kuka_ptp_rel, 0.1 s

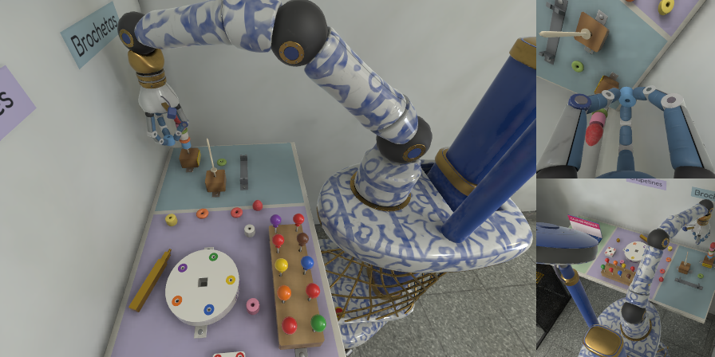R joints -2 45 -29 61 21 77 -27, 631 -129 169, 4 0 -100, 100 5 3, 21, tips 0 -17 146, 17 10 146, -15 9 146. Torso joints 520. Base. Camera 398 449 576, -5 -70 -71, -100 6 0

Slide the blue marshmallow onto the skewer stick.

PTP_REL {A1 -1.29, A2 -3.22, A3 -0.49, A4 2.66, A5 -1.28, A6 0.78, A7 0.24}
GRIP(5.8)
